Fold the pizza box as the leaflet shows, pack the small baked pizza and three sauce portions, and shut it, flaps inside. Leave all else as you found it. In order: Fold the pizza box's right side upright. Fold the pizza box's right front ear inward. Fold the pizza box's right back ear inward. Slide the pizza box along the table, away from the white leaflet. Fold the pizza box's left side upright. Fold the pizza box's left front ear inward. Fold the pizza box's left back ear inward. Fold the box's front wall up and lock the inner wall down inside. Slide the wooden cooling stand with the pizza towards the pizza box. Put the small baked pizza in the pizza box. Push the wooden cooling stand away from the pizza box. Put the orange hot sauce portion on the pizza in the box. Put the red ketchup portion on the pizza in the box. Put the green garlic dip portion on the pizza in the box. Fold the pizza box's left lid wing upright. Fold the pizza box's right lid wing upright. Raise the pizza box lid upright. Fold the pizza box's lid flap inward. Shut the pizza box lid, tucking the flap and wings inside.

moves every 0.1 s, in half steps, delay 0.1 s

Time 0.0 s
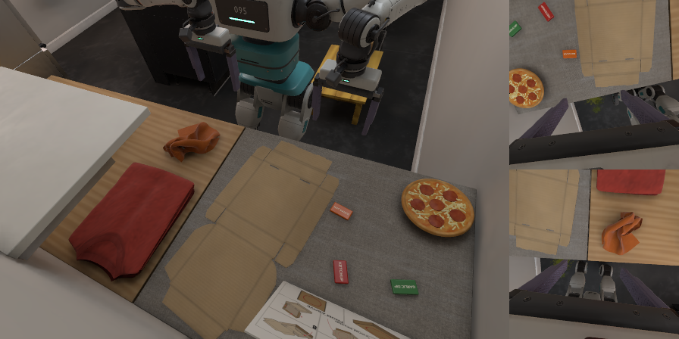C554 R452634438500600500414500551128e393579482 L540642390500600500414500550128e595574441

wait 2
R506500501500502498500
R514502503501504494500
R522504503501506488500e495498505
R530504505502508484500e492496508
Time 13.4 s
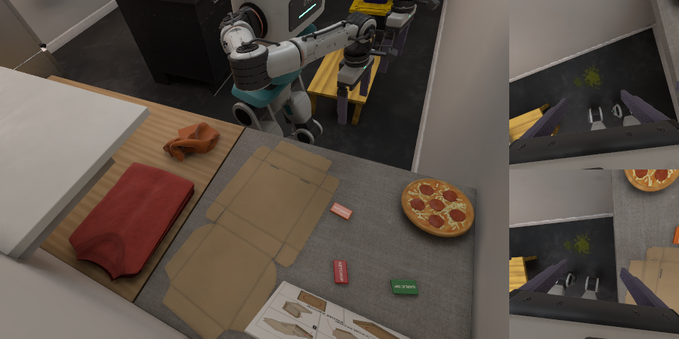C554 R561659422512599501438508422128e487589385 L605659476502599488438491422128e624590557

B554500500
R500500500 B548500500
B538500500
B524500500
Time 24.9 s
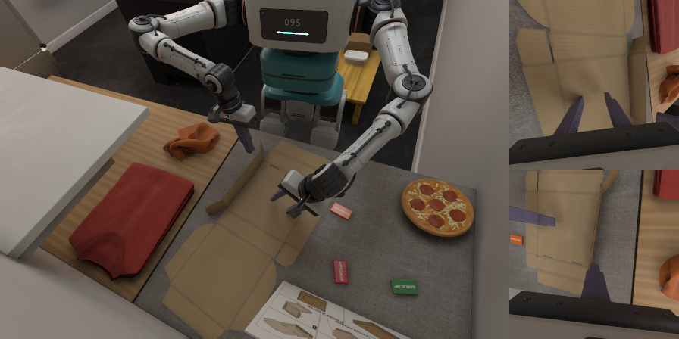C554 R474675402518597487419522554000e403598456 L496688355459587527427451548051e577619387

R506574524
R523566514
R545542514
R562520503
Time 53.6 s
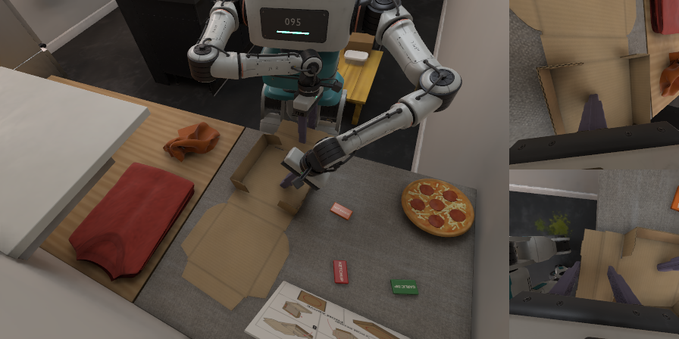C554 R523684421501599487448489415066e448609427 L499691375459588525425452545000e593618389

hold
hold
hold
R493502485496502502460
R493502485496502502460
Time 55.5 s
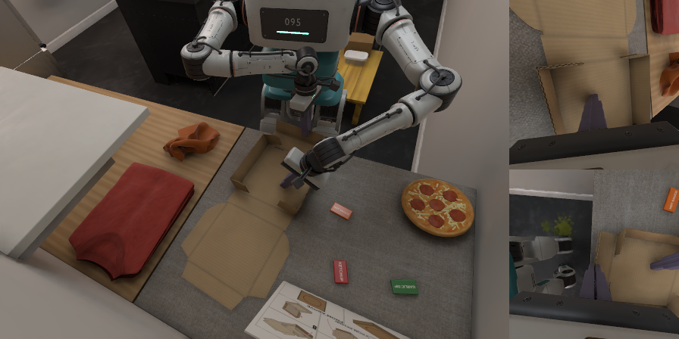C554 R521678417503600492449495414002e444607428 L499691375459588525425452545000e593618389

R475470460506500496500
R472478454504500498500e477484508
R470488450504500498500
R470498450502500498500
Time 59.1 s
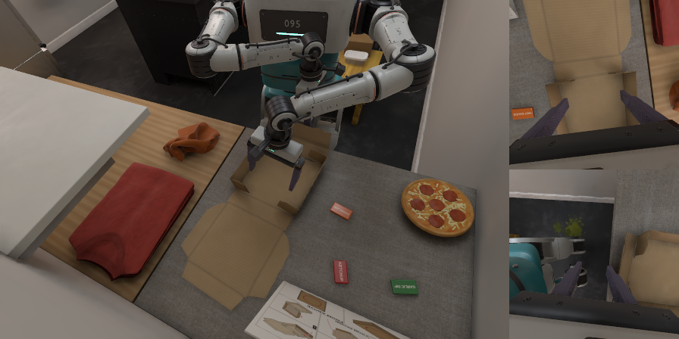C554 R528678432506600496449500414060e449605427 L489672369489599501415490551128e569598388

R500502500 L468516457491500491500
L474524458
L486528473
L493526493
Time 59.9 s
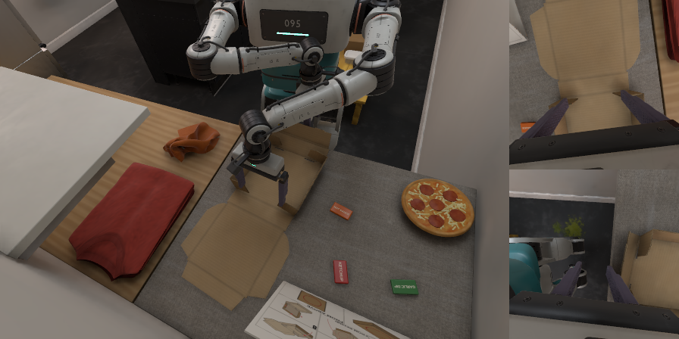C554 R528679432506600496449500414060e449606427 L482678359496600494414500551127e553602391

hold
hold
R500500500
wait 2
R500500500 L500510502500500500493
L500514502
hold
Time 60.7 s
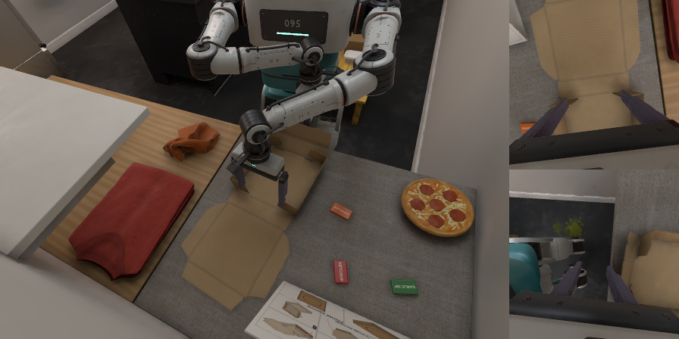C554 R528679432506600496449500414060e449606427 L481678359496600494414500551127e553602391

hold
hold
hold
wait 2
L502514502502500498494e498498502
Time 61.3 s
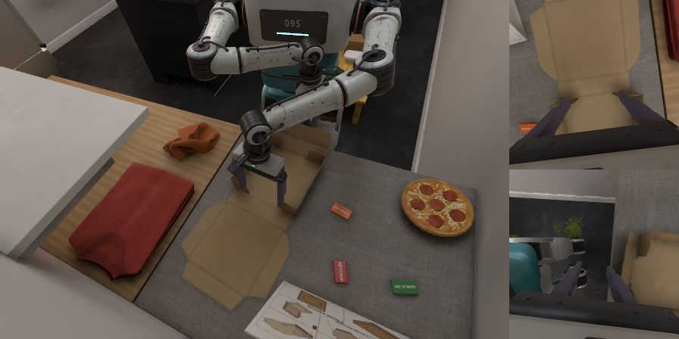C554 R528679432506600496449500414060e449606427 L481678359496600494414500551119e553603391

L502518502
hold
L500516502500500500500
hold
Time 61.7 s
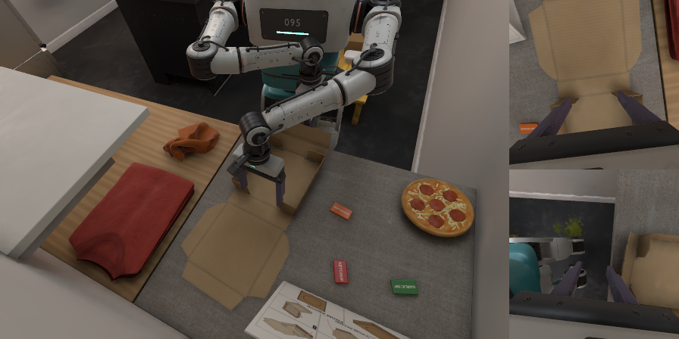C554 R528679432506600496449500414060e449606427 L482679359497600494414500551112e553602391

hold
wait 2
L502518500502502500494
L502522502
L502522502
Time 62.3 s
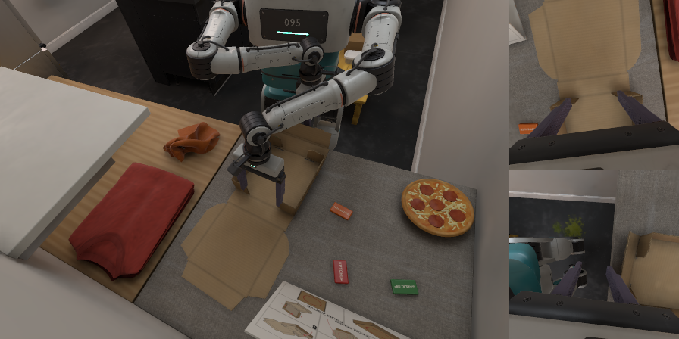C554 R528679432506600496449500414060e449606427 L481679359496600494414500551111e553602391

L502518502500500498500
hold
L502516502
hold
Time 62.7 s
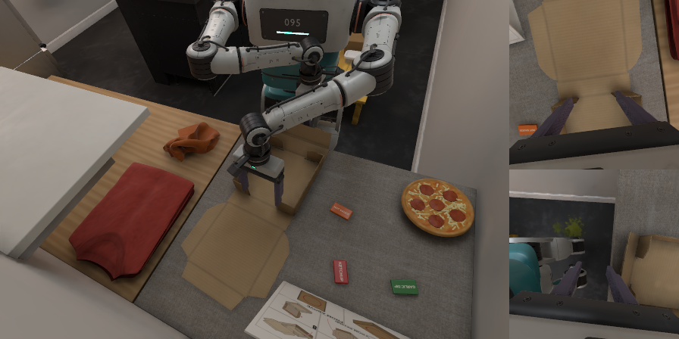C554 R528679432506600496449500414060e449606427 L481680359496600493414500551103e553603391

hold
L502522502502500500494
R496500496 L502528502
R476502480 L502528502
R455502464
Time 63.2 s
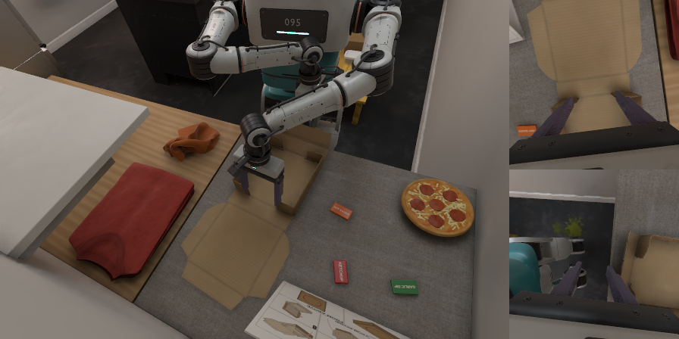C554 R527679431506600496449500414060e448606427 L481680359496600493414500551102e553603391

R452492454498500502500
R460480449496500504500
R468472449492502505500e483470507
R470474450487502507500
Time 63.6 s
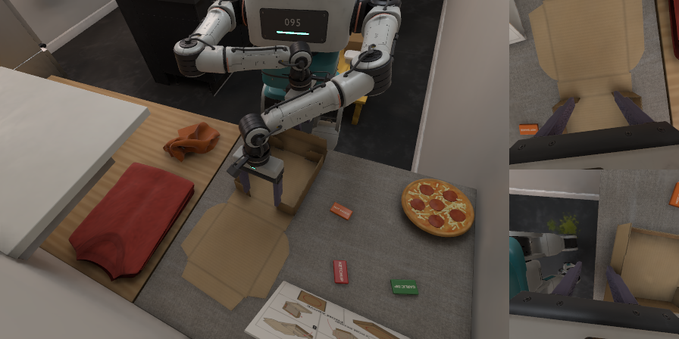C554 R518676421504600494449497414060e440605429 L482681358498600492414502551096e552603391

R470482450483502509500
R470496448483502511500
R474516454487502509500
R477530460491500507500
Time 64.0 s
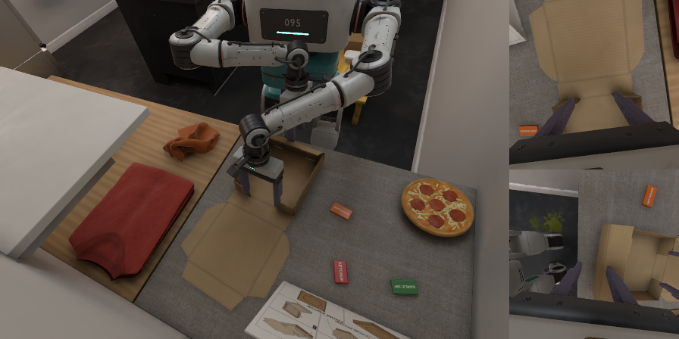C554 R511674411498598482449484416059e438599430 L482681358497600492414502551096e552603391

R484542471496500502500
R491548485504500498500
R498548494515500491500
R500546500525498484500
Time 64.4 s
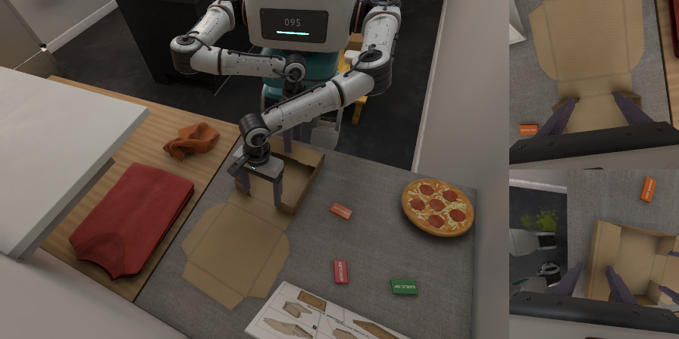C554 R509681407497598482449484416060e438603430 L482681359498600492414502551096e552603391

R500544502529498482500
R500538502527498484500
R502524502517498489500
hold
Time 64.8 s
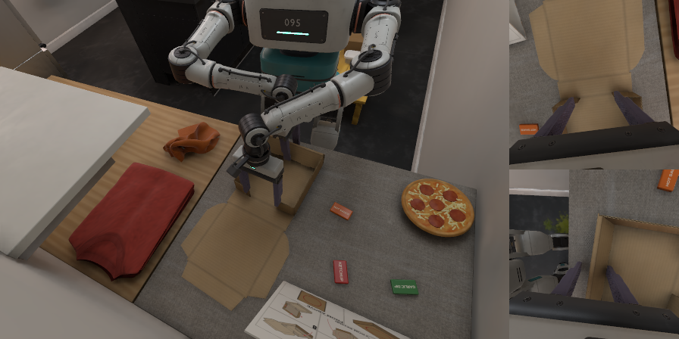C554 R509689407508600500449504414060e433611432 L482681358498600492414502551096e552603391

hold
hold
R504502504504500500460
R502502504504500500460
R502502504502498498460
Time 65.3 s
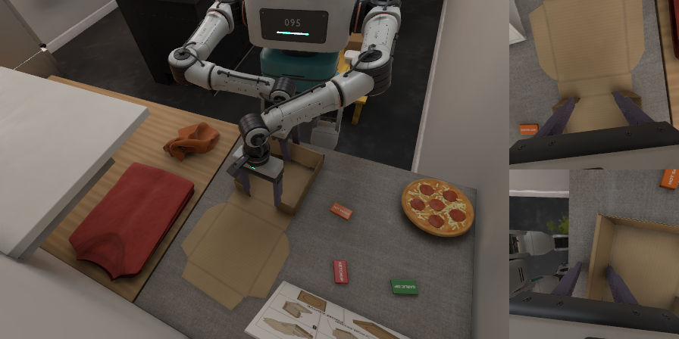C554 R508689406509600501449506414061e433613432 L482681358498600492414502551096e552603391

hold
R504502504502500500460
R506502505502500500464
hold
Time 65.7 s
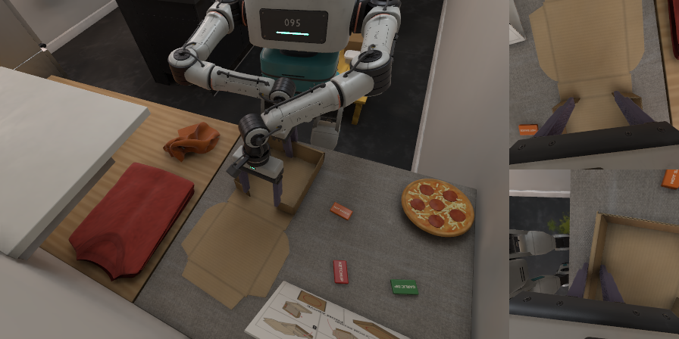C554 R509689407509600502449506414023e433613432 L481681358497600492414502551097e552603391

hold
hold
hold
hold
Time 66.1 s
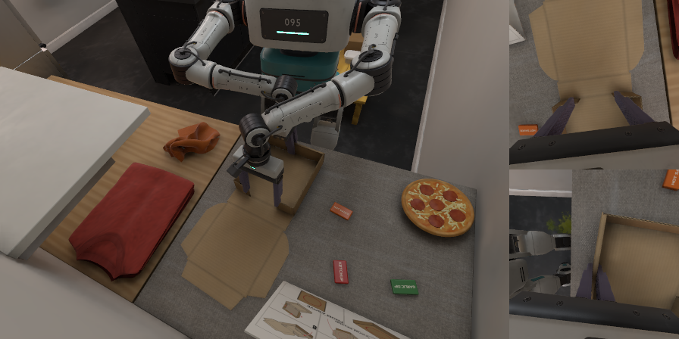C554 R509689408509600501449505414009e433612432 L482681359497600492414501551097e552603391

hold
L502490506504502502500
L507462507
L504464502
hold
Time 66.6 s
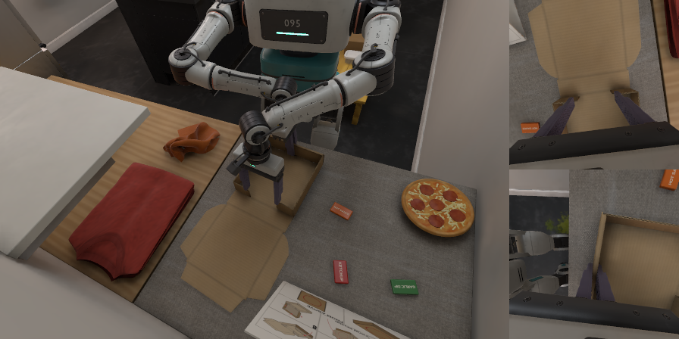C554 R509689406508600500449504414009e433612432 L482677359497600494414501552097e554601391

hold
hold
L500500500
L504498502502504502460
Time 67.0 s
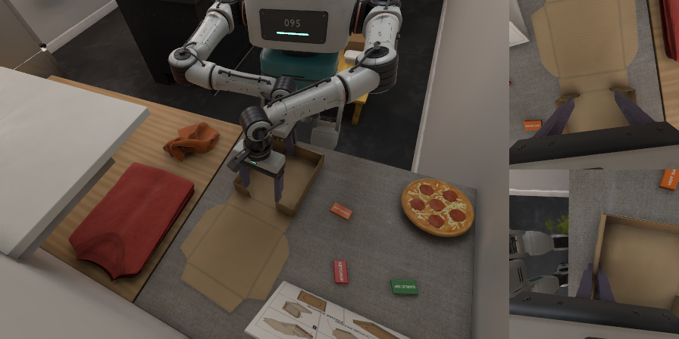C554 R509689406508600500449504414009e433612432 L482675359496600494414500552097e554600391

R502504504502500498500 L522488502504514506460
R502506506500500500500e500498500 L545480504507526507460
R504506504500500500500e500494500 L554478503509532509460
R502504504498500502500 L553478506511534511460
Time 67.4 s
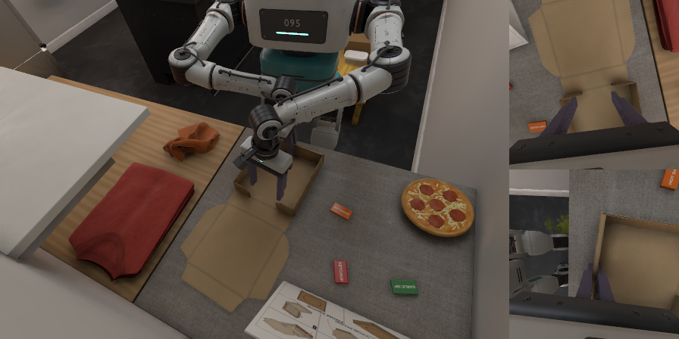C554 R509689407508600499449503414009e433612432 L487673360493600498421496561072e562600389

R502504502496500502500 L551484512509534509460
R500504502496500502500 L548488516505534508460
L540492521503534508460
L534494527501534508500
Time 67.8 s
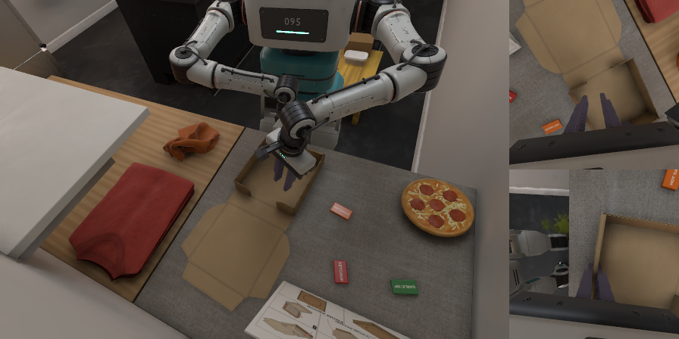C554 R509690408506600497449500414009e434611432 L499669362485599506440486579019e578600387

L533498531499534508500e553498506
L529500536497534508500
L527502536495534508500
L525502536495534508500
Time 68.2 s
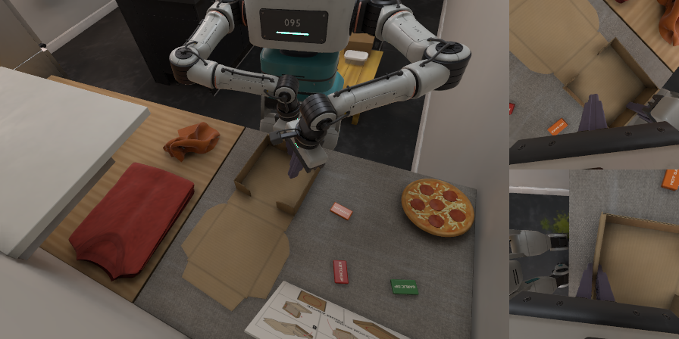C554 R509690408506600496449500414009e434611432 L506668369481598509464484592000e590600388

L527502536497532506500
L527500538497534506500
L525502538495534508500
L525502536495534508500
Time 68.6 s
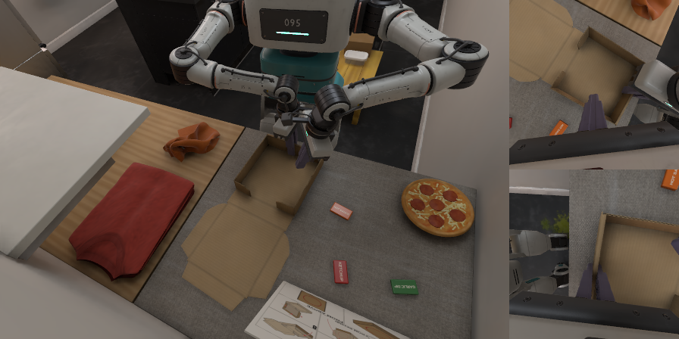C554 R509690407506600497449500414009e434611432 L512668377477597510491487599000e600602390

L527500536495534508500
L527502538497534508500
L527502538497534508500e538500517
L527502538495534508500e534498517
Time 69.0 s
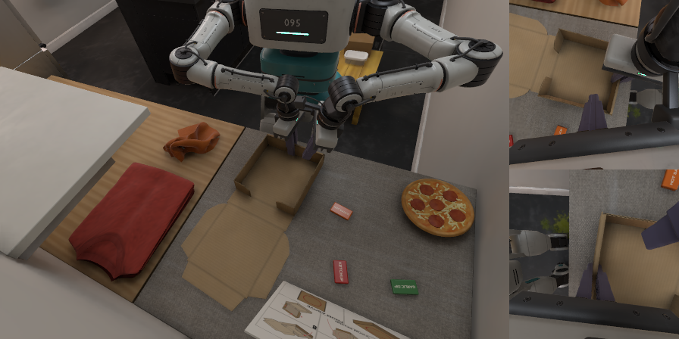C554 R509690408506600496449500414009e434611432 L518668386474596513518492598000e609604393

L527502538495534508500e538508519
L527506536497532508500
L522526528497526506500
L516542521496520504500
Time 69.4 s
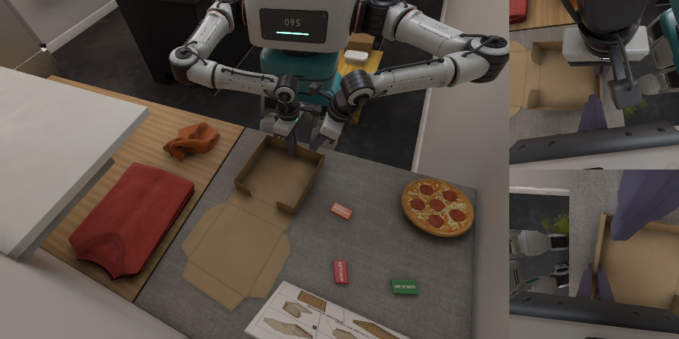C554 R509690408506600497449500414009e434611432 L524669394471594516543498590000e618605398

L507530513
L502510504500504500500
L500500500
hold
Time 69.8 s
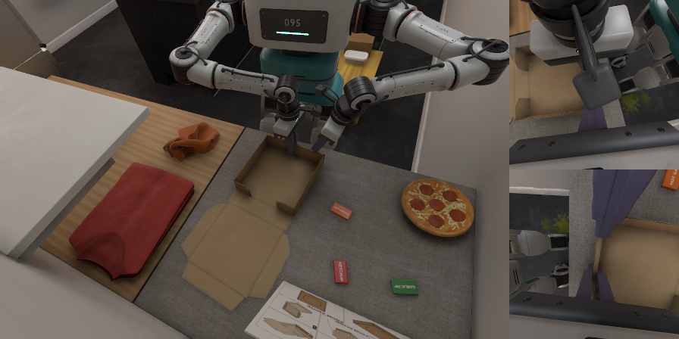C554 R509690407506600496449500414009e434611432 L526675397470594517551500586000e620608399

R500500500500500500506 L500502500
L500510500
R500502500 L500518500
R500504500 L500522500
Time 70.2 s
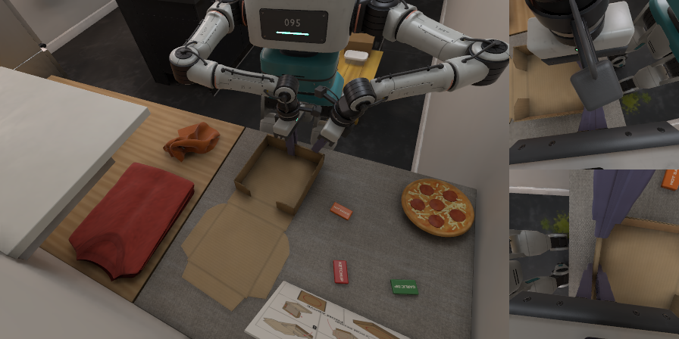C554 R509690407506600496449500414009e434611432 L526676397471594517551500586000e620609399

R502506500 L500522500
R502510500 L500528500
R502512500 L500532500
R502512500500500500506 L502532500
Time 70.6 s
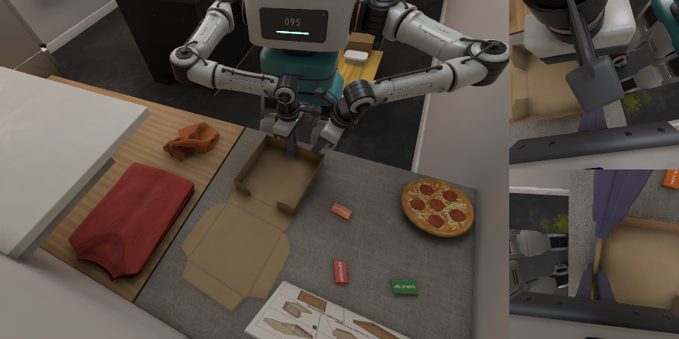C554 R509691407506600496449500414009e434612432 L526678397470594517551501586000e620610399

hold
hold
hold
hold
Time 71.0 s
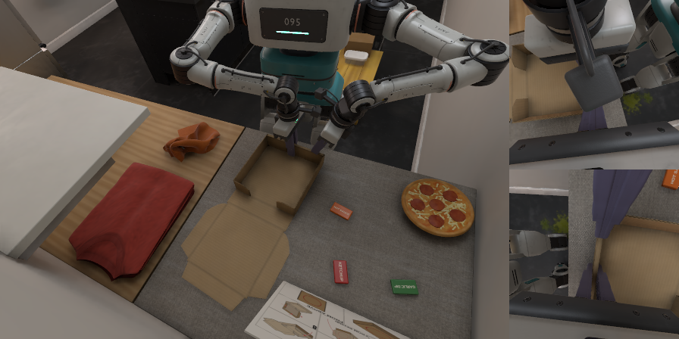C554 R509691407506600496448500414009e434612432 L526678397470594517551501586000e620610399

hold
hold
hold
R500506500500498500531 L502510502
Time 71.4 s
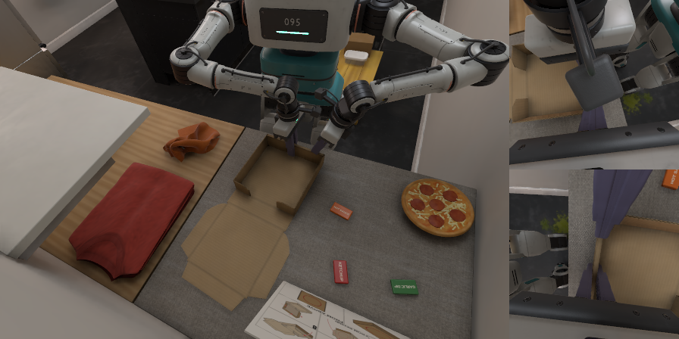C554 R509691407506600496448500414009e434612432 L526678397470594517551501586000e620610399

R500500500 L502490502
R498494494 L500470500
R500490500 L498458500e500478498
L500474500e500484500
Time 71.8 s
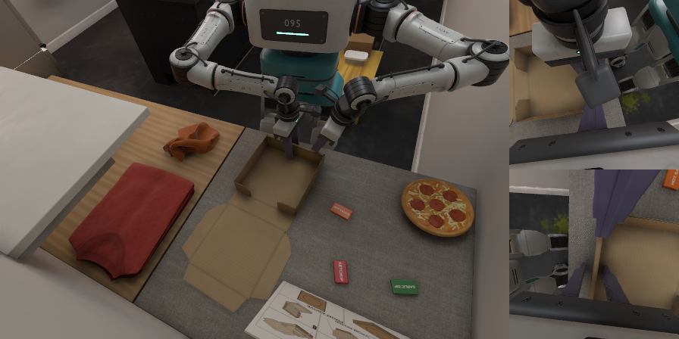C554 R509691407506600496449500414040e434612432 L526673397471594517551500586000e620609399

L500492500e500492502
hold
L500500500
hold
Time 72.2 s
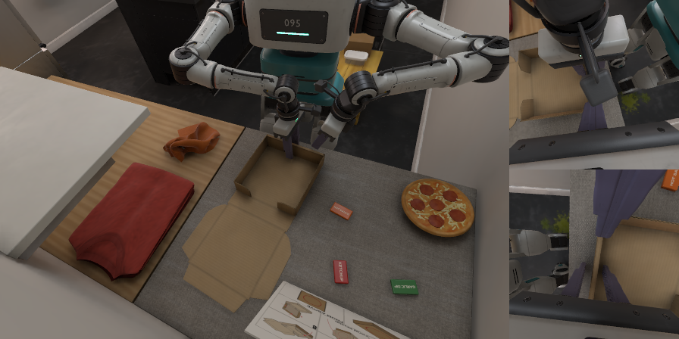C554 R509690407506600496449500414040e434612432 L526671397471594517551500586000e620607399

hold
L540502475495498490540
L582500449490498479540
L595500440488498475540
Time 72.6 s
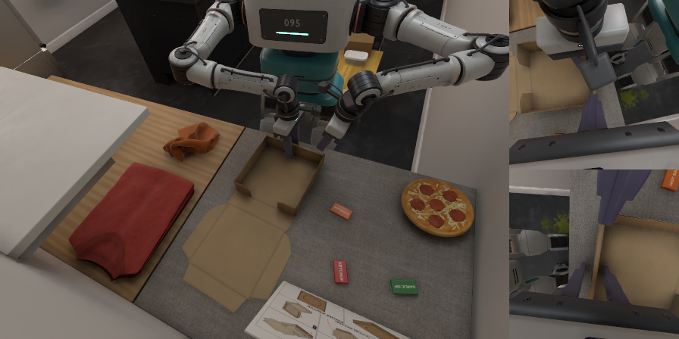C554 R509690407506600496449500414040e434611432 L532671393475596515551500586001e621606400

L593500440486496475540
R500500500 L593500440486496475540e522484518
L595498442488498475540
L593498442488498475540
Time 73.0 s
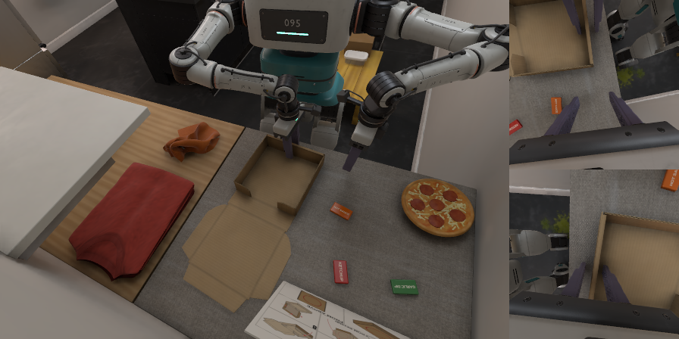C554 R509690408506600496449500414040e434612432 L553671380493600504549499587083e627604404

L593498440486498475536
L593498440486498473500
L593496442486498473500
L593496442486498475500
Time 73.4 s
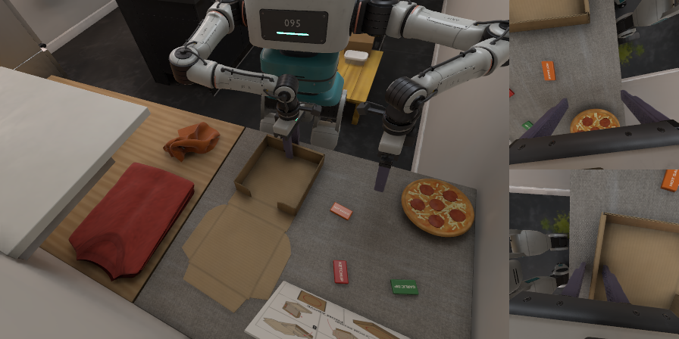C554 R509690407506600496449500414040e434611432 L574670367513599495547499588128e631603408

L593496442486498475500e511494511
L593496442486496475500
L591494440486496475500
L591496442488498475500
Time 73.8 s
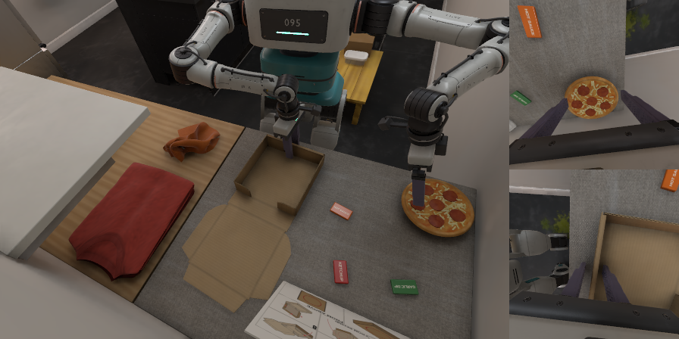C554 R509690408506600496449500414040e434611432 L596669353531594485545499590128e633603410

L591496442488498475500
L588504446488498479500
L578516451489500483500
L563536463493500491500
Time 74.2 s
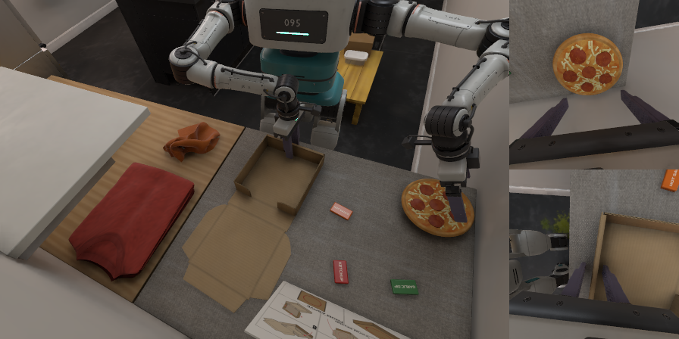C554 R509690407506600496449500414040e434611432 L616669341546586479543499590128e634604411

L548548476498500496500e502506504
L527532488498500498500
L506510496
hold
